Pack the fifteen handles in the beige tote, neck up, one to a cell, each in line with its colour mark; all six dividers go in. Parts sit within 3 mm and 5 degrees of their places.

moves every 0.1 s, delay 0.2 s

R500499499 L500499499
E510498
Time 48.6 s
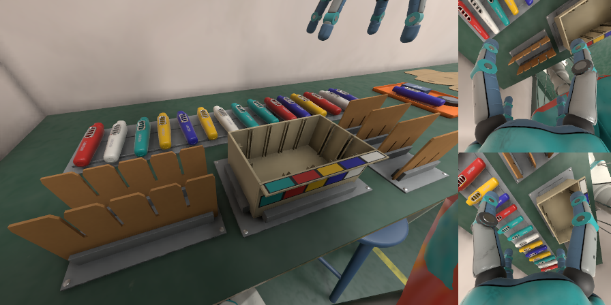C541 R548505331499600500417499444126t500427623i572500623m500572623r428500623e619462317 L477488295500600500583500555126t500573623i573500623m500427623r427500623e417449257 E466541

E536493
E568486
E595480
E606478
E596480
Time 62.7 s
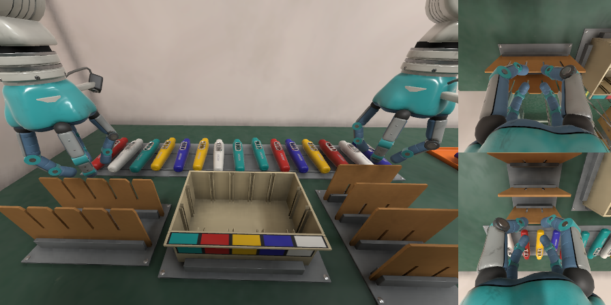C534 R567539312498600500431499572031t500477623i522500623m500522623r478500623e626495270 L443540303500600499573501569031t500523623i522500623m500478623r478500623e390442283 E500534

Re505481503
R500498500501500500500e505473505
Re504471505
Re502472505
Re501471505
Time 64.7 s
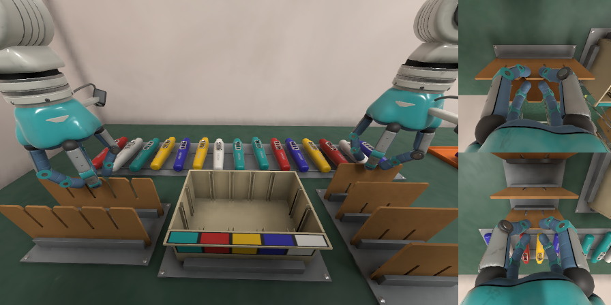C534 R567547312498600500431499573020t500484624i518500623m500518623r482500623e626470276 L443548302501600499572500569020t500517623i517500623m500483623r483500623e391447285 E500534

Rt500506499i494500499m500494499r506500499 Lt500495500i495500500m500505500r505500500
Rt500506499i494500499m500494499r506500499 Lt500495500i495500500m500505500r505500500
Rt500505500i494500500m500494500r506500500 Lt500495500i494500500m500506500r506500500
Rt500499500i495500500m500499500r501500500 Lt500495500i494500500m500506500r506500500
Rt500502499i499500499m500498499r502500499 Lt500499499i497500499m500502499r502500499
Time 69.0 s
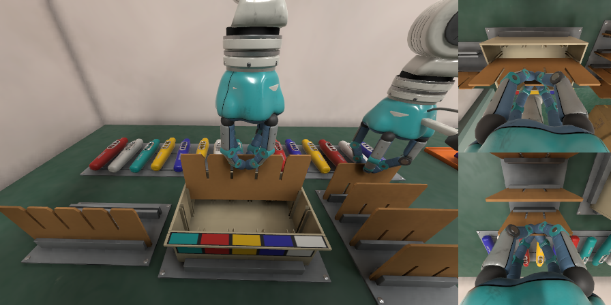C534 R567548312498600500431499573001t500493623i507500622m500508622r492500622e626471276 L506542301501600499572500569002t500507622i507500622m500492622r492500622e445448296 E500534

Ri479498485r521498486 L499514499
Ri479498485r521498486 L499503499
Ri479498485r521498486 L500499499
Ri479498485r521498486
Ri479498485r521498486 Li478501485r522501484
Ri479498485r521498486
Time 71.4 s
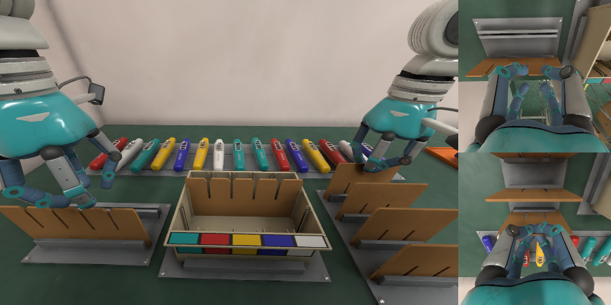C534 R567548312498600500431499572001t500493622i507500622m500508622r492500622e626471276 L449541288501600497573501569032t500522623i522500623m500477623r477500623e396438285 E500534

Ri479497485r521497486
Ri479497485r521497486
Ri479497485r521497486
Ri479497485r521497486
Ri479497485r521497486
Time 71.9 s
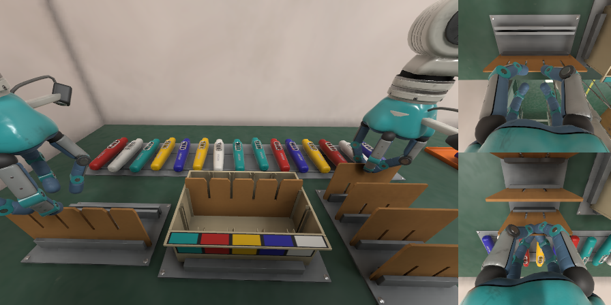C534 R567548312498600500431499573001t500493623i507500622m500508623r492500622e626471276 L442541287501600499572500569032t500522623i522500623m500477623r477500623e390438281 E500534

Ri479497485r521497486 L500502500t500494500i496500501m500504501r504500501
Ri479497485r521497486 L500510500
Ri479497485r521497486 L500517499499500500500t500494499i496500500m500505500r504500500e505511509
Ri479497485r521497486 L500519499t500494500i494500500m500506500r506500500e507513510
Ri479497485r521497486 L500515499t500495500i494500500m500506500r506500500
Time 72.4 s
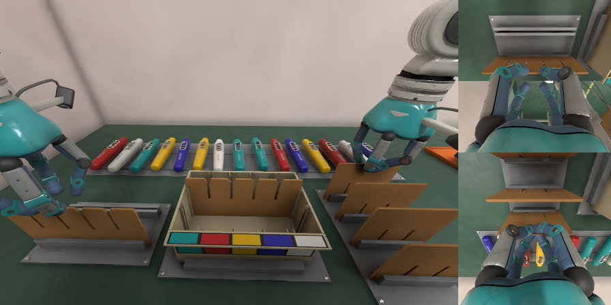C534 R567548312498600500431499573001t500493623i507500622m500508623r492500622e626471277 L442543287500600499572500569026t500518624i521500623m500479624r479500624e390439282 E500534

Ri479497485r521496486 L500508499t500495500m500506500
Ri479497485r521496486 Lt500495500i494500500m500506500r506500500
Ri479497485r521496486 Lt500495500i494500500m500506500r506500500
Ri479496485r521496486 Lt500495500i494500500m500506500r506500500
Ri479496485r521496486 Lt500499499i494500499m500505499r507500499
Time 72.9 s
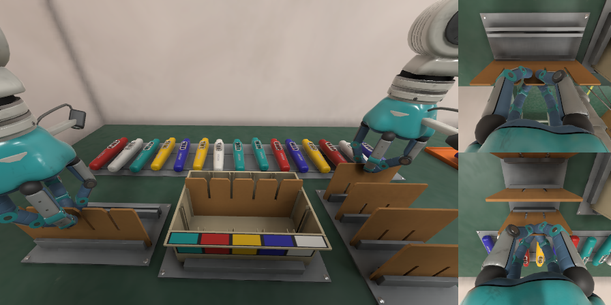C534 R567548312498600500431499573001t500493623i507500622m500508623r492500622e626471276 L442550287500600498572501569010t500511623i514500624m500487624r486500624e392444285 E500534

Ri479496485r521496486 Lt500500499i493500499m500501499r502500499
Ri479496485r521496486 Lt500496498i495500497m500506497r506500497
Ri479496485r521496486 Lt500488495i487500492m500515492r514500492
Ri479496485r521496486 L500494499t500483490i479500485m500524485r523500485
Ri479496485r521496486 L500483499t500482488i476500482m500526482r525500482
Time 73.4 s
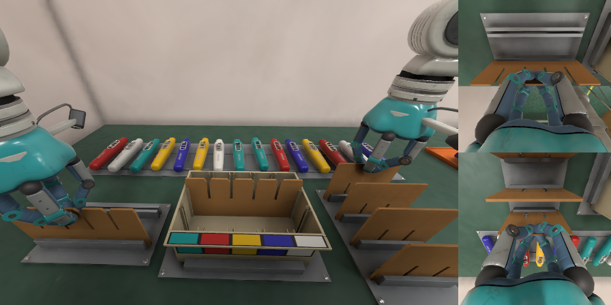C534 R567548312498600500431499573001t500493623i507500622m500508623r492500622e626471276 L442550287500600499572501569004t500508623i508500624m500491624r490500624e392444285 E500534

Ri479496485r521496486 L501468500i477500483r524500483
Ri479496485r521496486 L504452500t500483489m500524483e495466480
Rt500517488i479496485r521496486 L515447500e504465484
Ri479496485r521496486 L536458501e524474501
Ri479496485r521496486 L554474503e545484517
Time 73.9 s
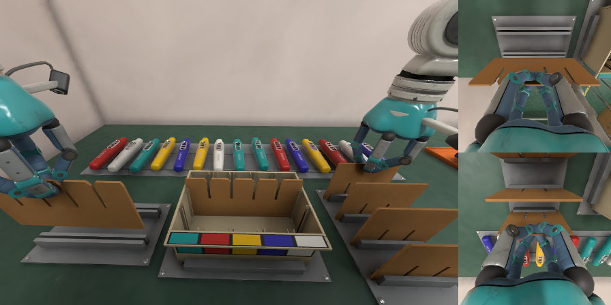C534 R567548312498600500431499573001t500493622i507500622m500508623r492500622e626471277 L445532287501600499572500569001t500507623i507500623m500492623r492500623e391431278 E500534

Ri479496485r521496486 L564488504e558494525
Ri479496485r521496486 L568496503e562501524
Ri479496485r521496486 L568499502e562506520
Ri479496485r521496486 L566499502e559509514
Ri479496485r521496486 L564499503e556511509
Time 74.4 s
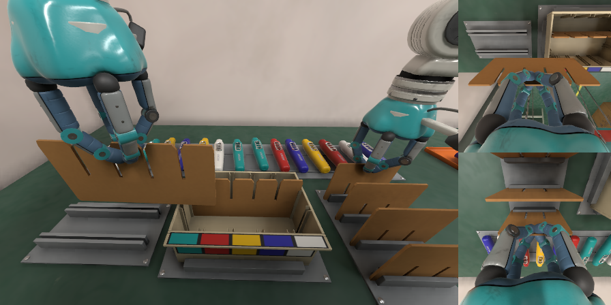C534 R567548312498600500431499573001t500493622i507500622m500508623r492500622e626471276 L475525289500600499572501569001t500507623i507500623m500492623r492500623e414427287 E500534

Ri479496485r521496486 L557500502e549512505
Ri479496485r521496486 L543500501e536510502
Ri479496485r521496486 L527500500500500499500e523508501
Ri479496485r521496486 L512500500
Ri479496485r521496486 L503499500
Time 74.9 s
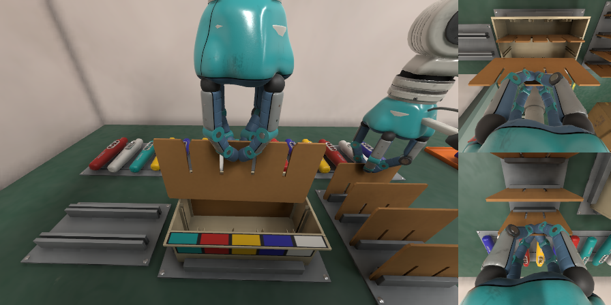C534 R567548312498600500431499573001t500493622i507500622m500508623r492500622e626471276 L504526291499600498572501569001t500507623i507500623m500492623r492500623e442433291 E500534

Ri479496485r521496486
Ri479496485r521496486
Ri479496485r521496486 L499500499
Ri479496485m500480486r521496486 L499505500
Ri479496485r521496486 L499509500499499499500
Ri479496485r521496486 L500510500i477501484m500523484r523501484
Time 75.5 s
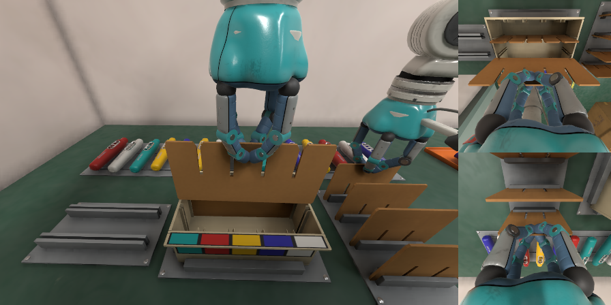C534 R567548312498600500431499573001t500493622i507500622m500508623r492500622e626471277 L506527291500600499572501569001t500507623i507500623m500492623r492500623e445434292 E500534

Ri479496485r521496486 L500511500i477501484r523501484
Ri479496485r521496487 L500513499i477501484r523501484
Ri479496485r521496487 L500519499i477501484r523501484
Ri479496485r521496486 L500530499i477501484r523501484
Ri479496485r521496486 L500536500i477501484r523501484
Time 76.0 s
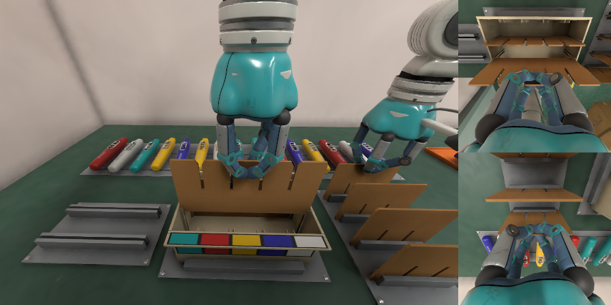C534 R567548312498600500431499573001t500493622i507500622m500508622r492500622e626471277 L506534291501600498572501570001t500507623i507500623m500492623r492500623e445438293 E500534

Ri479496485r521496486 L500532499i477502484r523502484
Ri479496485m500480487r521496486 L500522499i477502484r523502484
Ri479496485r521496486 L500510499i477502484r523502484
Ri479496485r521495486 Li477502484r523502484
Ri479496485r521495486 Li477502484r523502484
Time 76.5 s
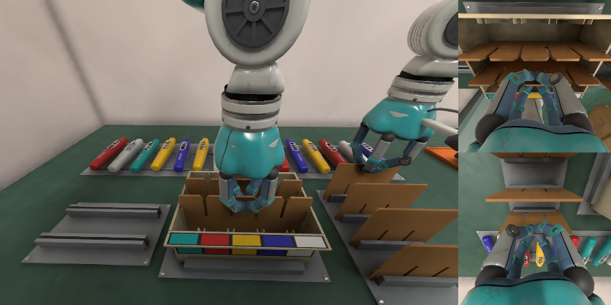C534 R567548312498600500431499573001t500493622i507500622m500508622r492500623e626471276 L506550291501600497572501570001t500507623i507500623m500492623r492500623e450449295 E500534

Ri479496485r521495486 Li477502484r523502484
R500496499i479496485r521495486 Lt500489494i485501491m500515491r515501491
R500488499i479496485r521495486 L500499500t500498499i497500499m500503499r503500499
R500478499i479496485r521495486 L500500500t500501500i501500500m500499500r499500500
R500466499i479495485r521495486 Lt500502500i502500500m500498500r498500500
R498458499500499500500i479495485r521495486e502476496 L500497499t500503499i503500499m500497499r497500499
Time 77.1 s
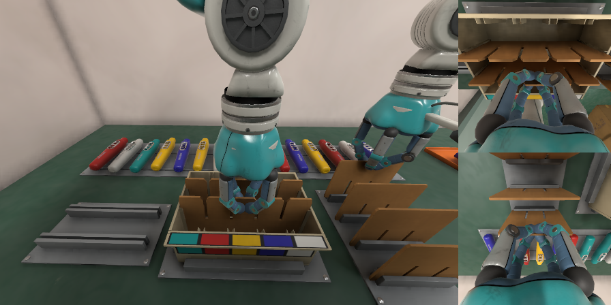C534 R567544312498600500431498573001t500493622i507500622m500508622r492500623e626469276 L506550291501600497572501570004t500508624i508500624m500490624r490500624e450449295 E500534

R493452499500497500500i479495485r521495486 L499487500t500506499i506500499m500494499r494500499
R484452496500492500500i479495485r521495486 L492478504500503500500t500516499i516500499m500485499r485500499
R472459493500485500500i479495485r521495486 L475477513500511500500t500522500i523500500m500478500r478500500
R462470492500480500500i479495485r521495486 L458482522501518500500t500524500i525500500m500476500r476500500
R456482492500477500500i479495485r521495486 L446490527501523500500t500515500m500483500r483500500e450492501
